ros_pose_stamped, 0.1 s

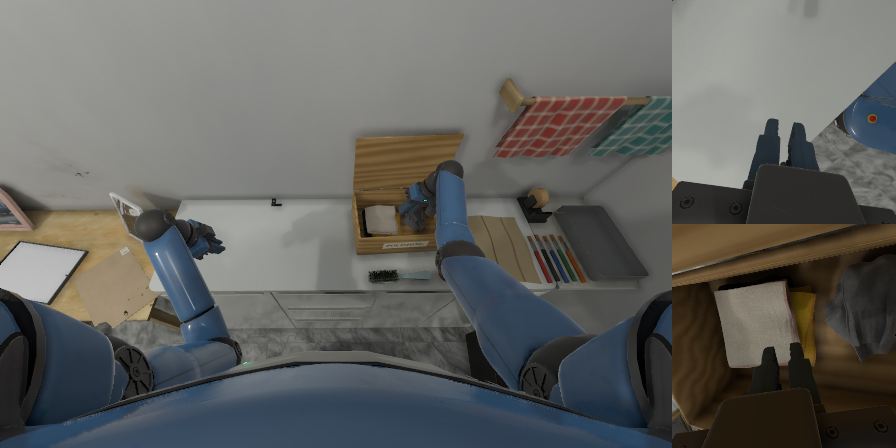R 641 -250 112, 4 39 -92, 8 -92 -39, 14. L 452 358 189, 26 -18 -95, -82 -56 -12, 13. Base. Head 0 58. Camera 100 0 882, 53 0 -85, 0 -100 0
right_pose: {position: {x: 0.6409, y: -0.2496, z: 0.1118}, orientation: {x: -0.979, y: -0.034, z: -0.026, w: 0.198}}
right_gripper: {position: 0.0137}
left_pose: {position: {x: 0.4515, y: 0.3576, z: 0.1889}, orientation: {x: 0.868, y: -0.471, z: 0.157, w: 0.016}}
left_gripper: {position: 0.0129}
base: {forward: 0.0000, left: 0.0000, turn_left: 0.000}
head: {pan: 0.002, tilt: 1.011}

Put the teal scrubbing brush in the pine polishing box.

right_pose: {position: {x: 0.6371, y: -0.2481, z: 0.1257}, orientation: {x: -0.983, y: -0.034, z: -0.025, w: 0.176}}
left_pose: {position: {x: 0.4514, y: 0.3579, z: 0.1888}, orientation: {x: 0.868, y: -0.472, z: 0.156, w: 0.016}}
base: {forward: 0.0000, left: -0.0001, turn_left: 0.000}
